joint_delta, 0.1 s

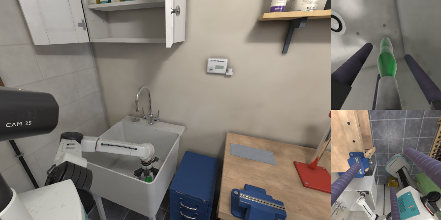R joints 153 24 38 69 8 -123 65, 614 -240 714, 0 0 -100, 0 -100 0, 116. L joints 132 107 28 119 -83 -92 -91, 387 495 149, 0 0 -100, 65 -76 0, 87. Torso joints 666. Camera 225 -210 1004, 34 83 -44, 92 -39 -2

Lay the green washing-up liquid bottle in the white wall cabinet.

L500499501500502499501460
